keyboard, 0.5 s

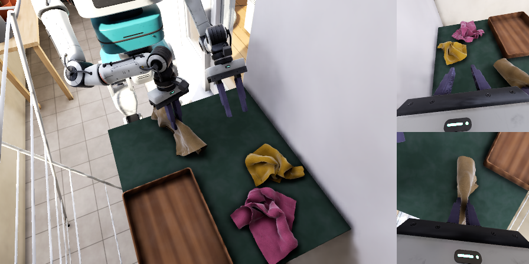R -100 704 530, 10 98 -19, -76 -5 -65, 15. L 113 649 543, 27 71 -66, -92 -1 -38, 50. Base. Camera 784, -3 82 57, 100 3 0

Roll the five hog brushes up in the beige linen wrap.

R> r2 s1 q1 x7
